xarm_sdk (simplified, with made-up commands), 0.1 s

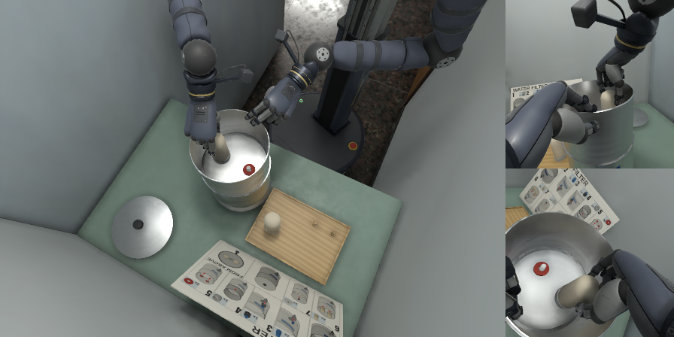R 575 52 292, -1 0 -100, 75 66 -1, 28, tips 15 17 124, 15 75 125, 7 44 66, -10 40 58, -21 40 53. L 459 71 303, 65 -30 -70, -74 -47 -48, 0, tips 16 -38 124, 26 -53 126, 7 -53 125, -10 -43 56, -22 -42 51. Base. Camera 690 396 995, -18 -30 -94, -75 66 -6
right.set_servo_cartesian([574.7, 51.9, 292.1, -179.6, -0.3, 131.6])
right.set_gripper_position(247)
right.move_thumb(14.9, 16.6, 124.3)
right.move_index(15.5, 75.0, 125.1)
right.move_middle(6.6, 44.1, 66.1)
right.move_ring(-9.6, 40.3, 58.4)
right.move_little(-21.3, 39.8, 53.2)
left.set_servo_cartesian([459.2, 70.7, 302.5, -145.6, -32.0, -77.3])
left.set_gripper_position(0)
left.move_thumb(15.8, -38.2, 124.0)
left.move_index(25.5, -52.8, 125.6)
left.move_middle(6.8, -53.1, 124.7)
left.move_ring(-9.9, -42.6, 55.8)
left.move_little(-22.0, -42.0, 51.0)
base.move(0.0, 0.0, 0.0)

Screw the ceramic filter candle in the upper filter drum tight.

right.set_servo_cartesian([574.4, 50.9, 293.6, -179.9, -0.1, 107.3])
right.set_gripper_position(118)
right.move_thumb(16.9, 39.3, 119.2)
right.move_index(17.5, 54.1, 120.2)
right.move_middle(6.6, 44.1, 63.7)
right.move_ring(-9.7, 40.8, 57.4)
right.move_little(-21.1, 40.2, 52.1)
left.set_servo_cartesian([458.4, 70.8, 302.7, -145.0, -32.0, -77.5])
left.move_thumb(18.4, -60.9, 114.4)
left.move_index(19.7, -36.6, 118.3)
left.move_middle(5.7, -46.4, 121.1)
left.move_ring(-10.0, -42.8, 55.4)
left.move_little(-21.7, -42.0, 51.1)
base.move(0.1, 0.0, 0.0)
